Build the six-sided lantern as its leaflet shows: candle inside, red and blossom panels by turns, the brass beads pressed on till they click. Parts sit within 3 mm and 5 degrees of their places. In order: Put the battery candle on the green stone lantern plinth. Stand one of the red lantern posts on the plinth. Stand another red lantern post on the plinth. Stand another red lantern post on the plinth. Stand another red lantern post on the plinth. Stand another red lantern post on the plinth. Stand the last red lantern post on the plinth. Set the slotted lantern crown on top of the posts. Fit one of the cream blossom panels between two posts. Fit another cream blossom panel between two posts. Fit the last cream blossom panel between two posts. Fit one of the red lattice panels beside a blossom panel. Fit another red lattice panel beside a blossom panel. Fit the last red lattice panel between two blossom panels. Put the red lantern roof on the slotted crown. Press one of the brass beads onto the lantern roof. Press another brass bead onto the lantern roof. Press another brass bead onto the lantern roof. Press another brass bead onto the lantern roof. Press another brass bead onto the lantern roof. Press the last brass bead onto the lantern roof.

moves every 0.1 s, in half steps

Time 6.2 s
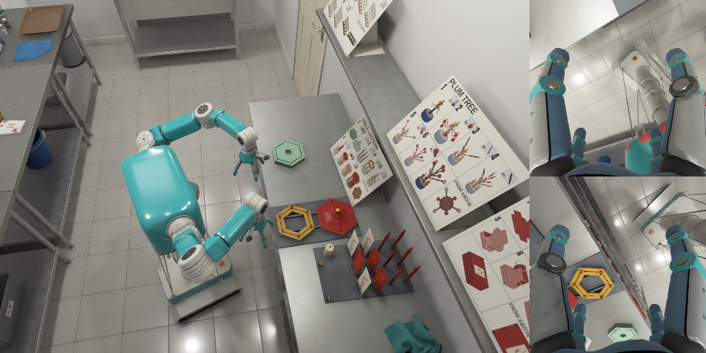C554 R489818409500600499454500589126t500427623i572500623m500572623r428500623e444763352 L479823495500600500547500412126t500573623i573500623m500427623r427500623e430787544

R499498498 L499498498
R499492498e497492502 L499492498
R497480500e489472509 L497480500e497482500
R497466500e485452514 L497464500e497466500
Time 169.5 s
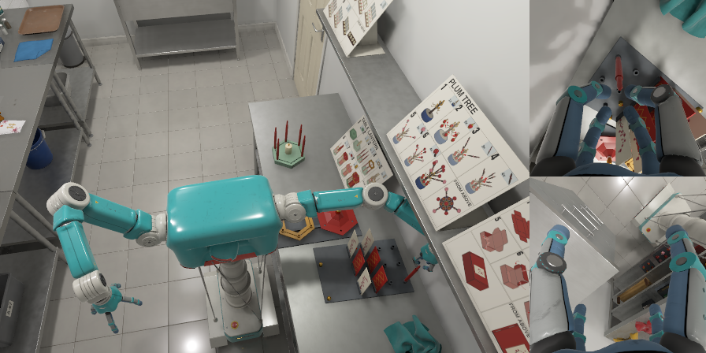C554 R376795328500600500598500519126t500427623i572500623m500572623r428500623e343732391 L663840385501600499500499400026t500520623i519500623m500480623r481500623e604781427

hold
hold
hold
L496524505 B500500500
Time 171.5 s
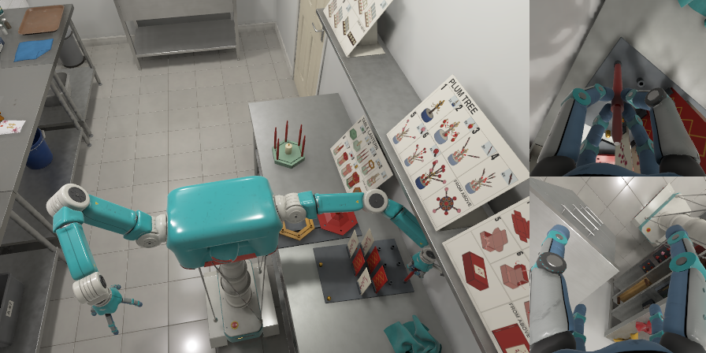C554 R376795327500600501598500519126t500427623i572500623m500572623r428500623e343732391 L662860386501600500500500400013t500513623i515500623m500487623r488500623e605788426

Lt500495500i495500500m500505500r505500500
Lt500497499i496500499m500505498r504500498
Lt500491495i487500493m500514492r513500492
Lt500486490i479500486m500522485r521500485
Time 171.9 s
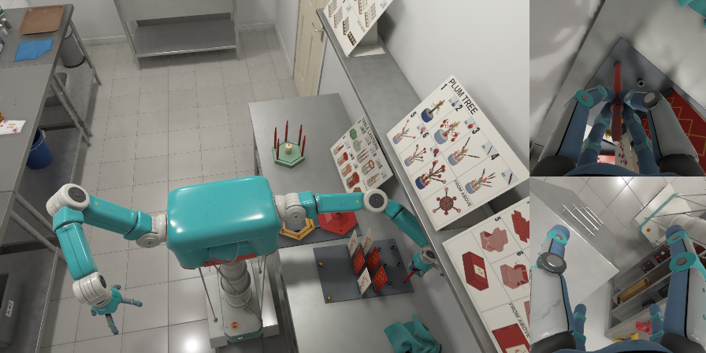C554 R376795327500600501598500519126t500427623i572500623m500572623r428500623e343732391 L662860386501600500500500400010t500512624i513500624m500489624r490500623e605788426

L500494500t500484489i477500484m500524483r523500484
L499468498
L492444493500498500500
L467450467498492501500
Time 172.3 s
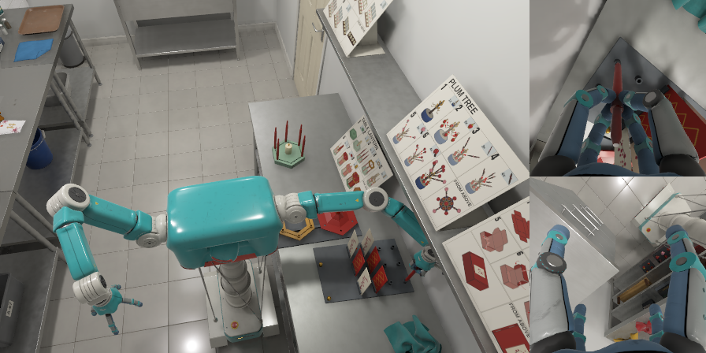C554 R376795327500600501598500519126t500427623i572500623m500572623r428500623e343732391 L661854385500600500500500400008t500511622i512500622m500490623r491500622e604785427

L442466441498486501500t500485491
L431476430500484500500
L428480426500482500500
L428480426501482502500
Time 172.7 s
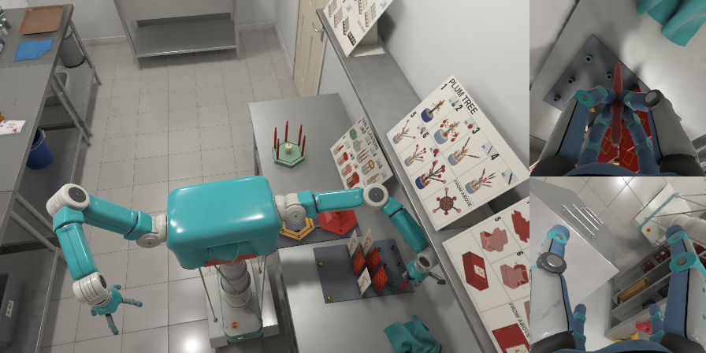C554 R376795327500600501598500519126t500427623i572500623m500572623r428500623e343732391 L647849370500600499512499401008t500511622i512500622m500490623r491500622e604781427

L428480426501482502500
L427482425500482500500
L428482426498482501500
L428480426498482501500
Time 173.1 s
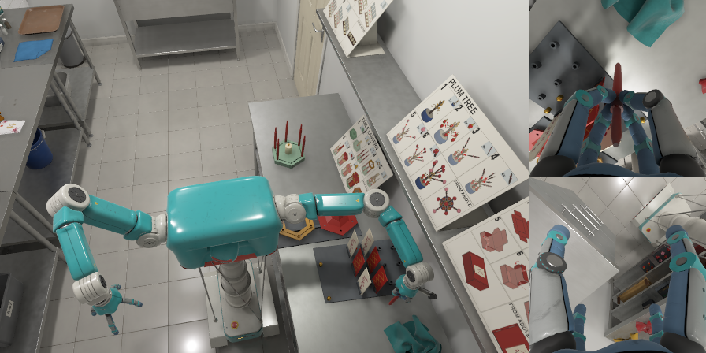C554 R376795327500600501598500519126t500427623i572500623m500572623r428500623e343732391 L633846355500600500524500403008t500511622i512500622m500490623r491500622e604785420

L430480428500482500500
L428480426500482500500
L426482426500482500500
L427482428500482500500
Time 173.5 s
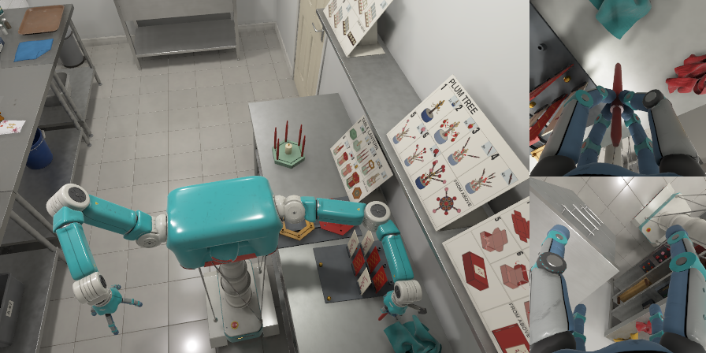C554 R376795327500600501598500519126t500427623i572500623m500572623r428500623e343732391 L615842337500600500538499408008t500511622i512500622m500490623r491500622e604790408

L427480428500482500500
L428480426498482501500
L430482428500484503500
L432482431501484502500
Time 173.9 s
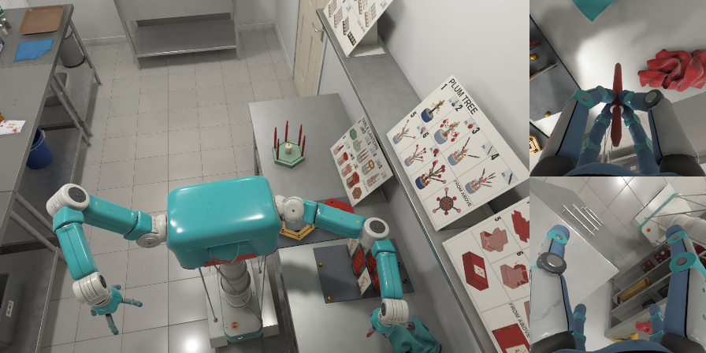C554 R376795327500600501598500519126t500427623i572500623m500572623r428500623e343732391 L599838320500600499550500414008t500511622i512500622m500490623r491500622e599794392

L437484437500484500500
L449486451499488498500
L463488465500492500500
L482492483
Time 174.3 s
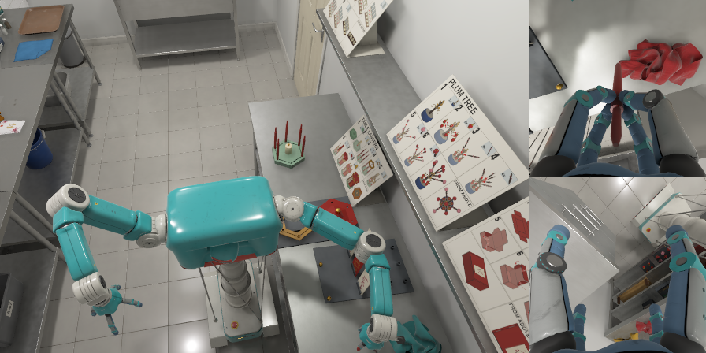C554 R376795327500600501598500519126t500427623i572500623m500572623r428500623e343732391 L588835308500600500558500419008t500511622i512500622m500490623r491500622e593794379

L495498496500498500500
hold
hold
hold
hold
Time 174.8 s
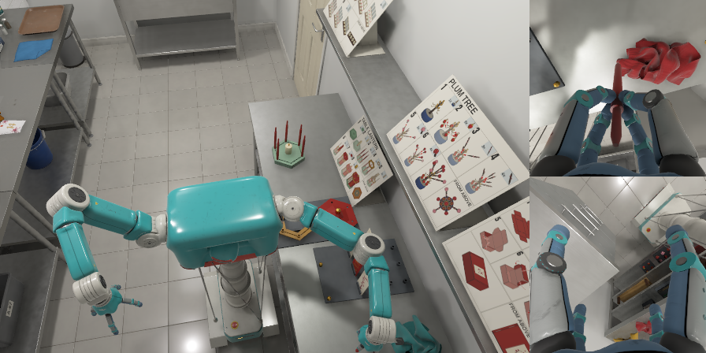C554 R376795327500600501598500519126t500427623i572500623m500572623r428500623e343732391 L588835308500600500559500419008t500511622i512500622m500490623r491500622e593795379

B499500500
B496500500
B491500500
B486500500
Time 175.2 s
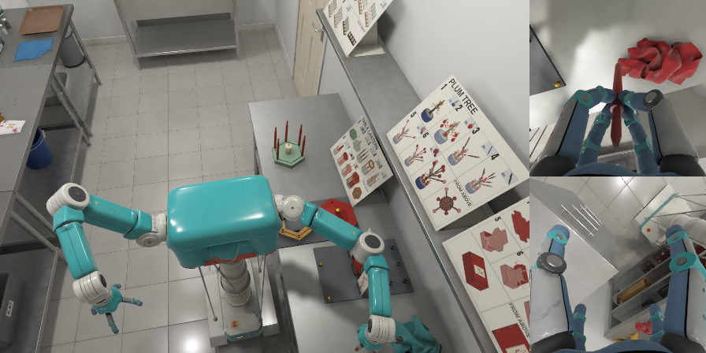C554 R376795329500600501598500519126t500427623i572500623m500572623r428500623e343732393 L587836309500600500559500419008t500511622i512500622m500490623r491500622e592795381

B482500499
Lr521500486 B478500499
B473500499
B468500499
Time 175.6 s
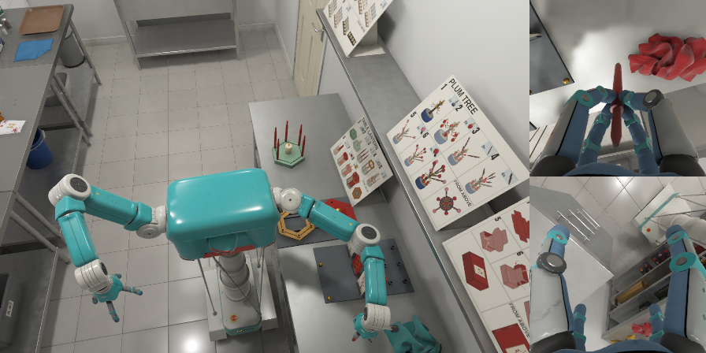C554 R374795337500600501598500519126t500427623i572500623m500572623r428500623e341732402 L586836317500600500559500419008t500511622i512500622m500490623r491500622e591795390

B465500499
B460500498
B456500498
B452500498
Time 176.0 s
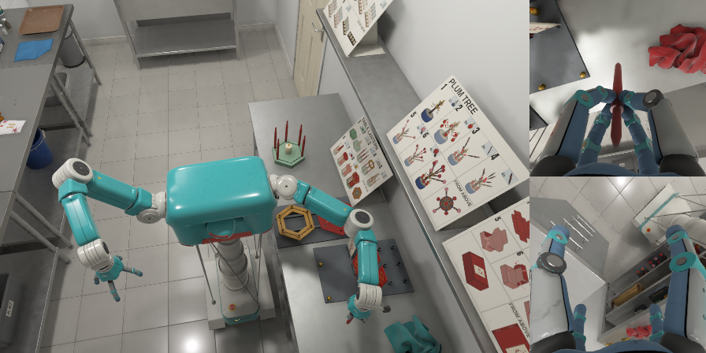C554 R370795356500600501598500519126t500427623i572500623m500572623r428500623e337732420 L582836336500600500559500419008t500511622i512500622m500490623r491500622e587795407

B450500498
B446500498
B442500498
B440500499
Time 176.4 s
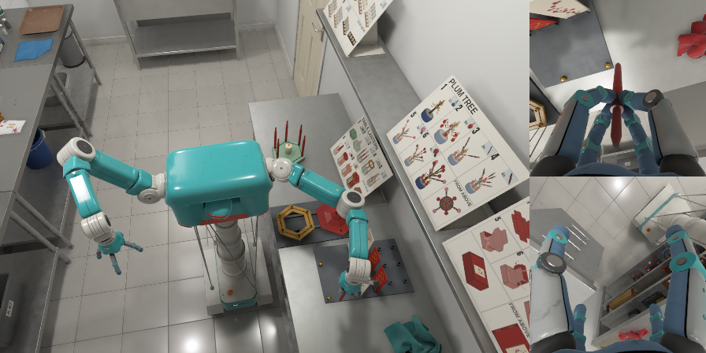C554 R366795380500600501598500518126t500427623i572500623m500572623r428500623e333732444 L577836359500600500559500419008t500511622i512500622m500490623r491500622e583795430

B438500499
B435500499
B432500498
B431500498
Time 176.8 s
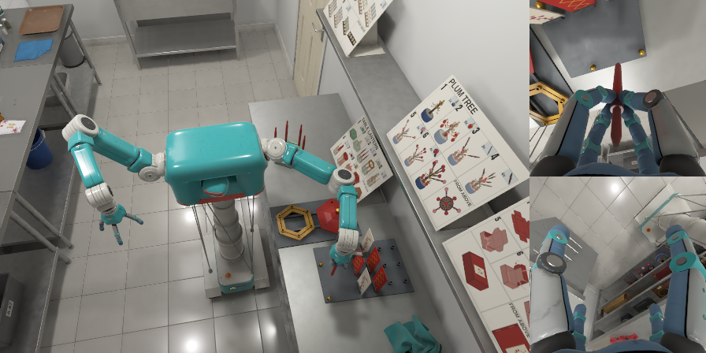C554 R360795408500600501598500518126t500427623i572500623m500572623r428500623e328732472 L571836387500600500558500419008t500511622i512500622m500490623r491500622e577795458

B429500498
B429500498
B426500498
B426500498
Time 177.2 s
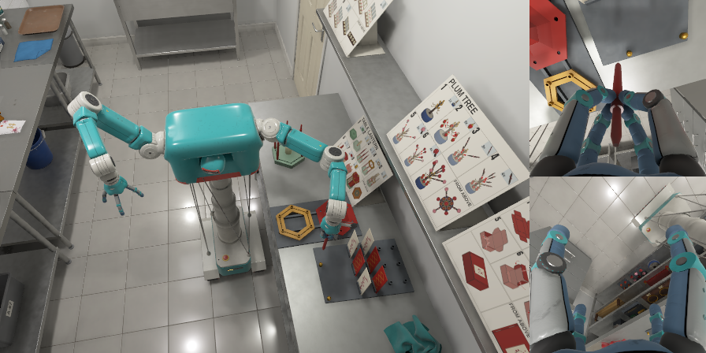C554 R354795440500600501598500518126t500427623i572500623m500572623r428500623e322732504 L565836418500600500558500419008t500511622i512500622m500490623r491500622e571795489

B426500499
B426500498
B426500498
B427500498
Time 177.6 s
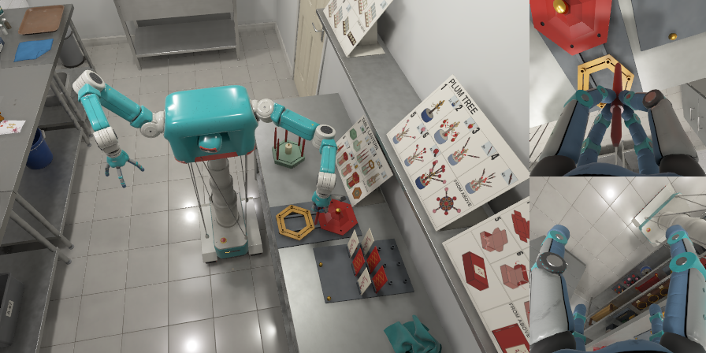C554 R348795473500600501598500518126t500427623i572500623m500572623r428500623e316732536 L559836450500600500558500419008t500511622i512500622m500490623r491500622e565795521

B428500498
B429500498
B430500498
B432500497
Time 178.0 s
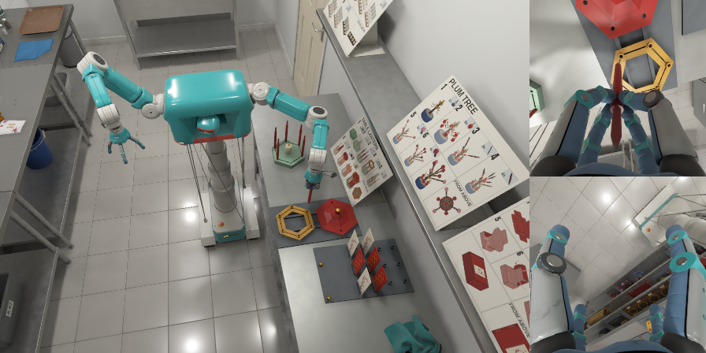C554 R342795504500600501598500517126t500427623i572500623m500572623r428500623e310732568 L553835481500600500558500418008t500511622i512500622m500490623r491500622e560795552

B435500497
B437500498
B438500497
B442500497
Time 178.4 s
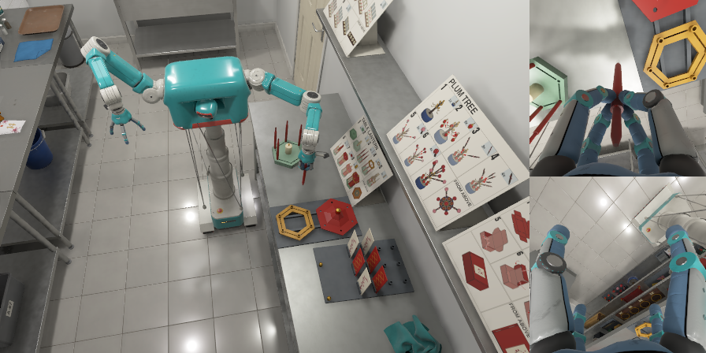C554 R337795532500600501599500517126t500427623i572500623m500572623r428500623e305732596 L548836509500600500557500418008t500511622i512500622m500490623r491500622e555795580

B446500498
B449500498
B452500497
B455500497
